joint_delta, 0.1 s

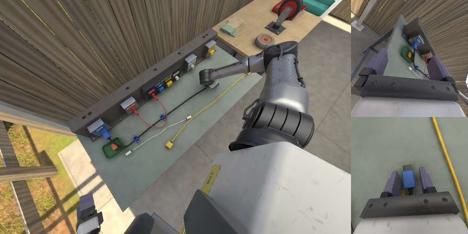R joints -13 79 -28 101 40 -86 -34, 245 -639 28, -28 -59 -75, -90 43 0, 45. L joints -17 6 18 131 -123 53 4, 412 276 161, 88 -41 -24, -14 -70 70, 94. Torso joints 454. Base. Head -57 69. Camera 190 -47 718, 20 -30 -93, -84 -54 0

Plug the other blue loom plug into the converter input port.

R500500500500500500500460 B500500500 E501500
